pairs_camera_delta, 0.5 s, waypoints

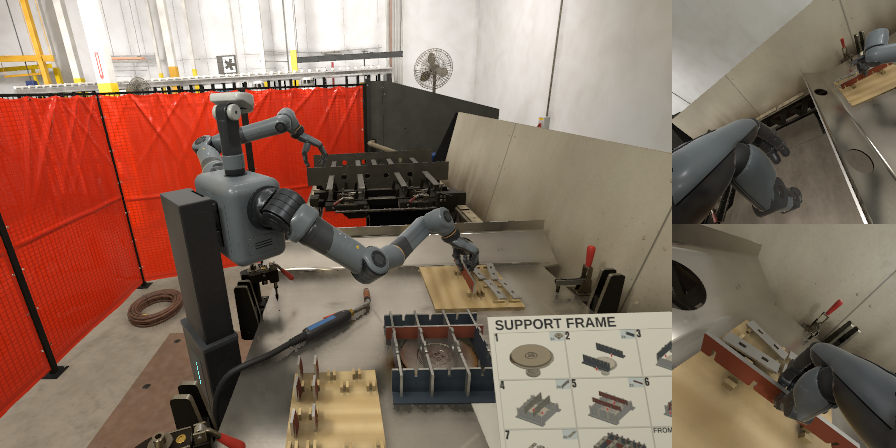R 465 159 1356, 3 94 34, 100 -2 -5, 0, tips 17 39 123, 24 56 124, 6 56 124, -13 40 60. L -91 -261 1604, 6 94 33, -96 14 -24, 45, tips 17 -16 123, 26 -78 125, 6 -77 125, -15 -78 121. Base. Camera 714, -5 -94 -34

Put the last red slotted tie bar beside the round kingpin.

R: position x=-17 y=-57 z=-49 rotation rx=-0.4 ry=-4.8 rz=-1.8 grip=-1 thumb thumb_x=+4 thumb_y=+26 thumb_z=-12 index index_x=-1 index_y=-14 index_z=-6 middle middle_x=+0 middle_y=-13 middle_z=-7 ring ring_x=+0 ring_y=+2 ring_z=-4 | L: position x=-2 y=+0 z=-1 rotation rx=+0.0 ry=+0.0 rz=-0.1 thumb thumb_x=+0 thumb_y=+1 thumb_z=+0 index index_x=+0 index_y=-1 index_z=+0 middle middle_x=+0 middle_y=+0 middle_z=+0 ring ring_x=+0 ring_y=+0 ring_z=+0 | base forward=+0 left=+0 turn_left=+0.0
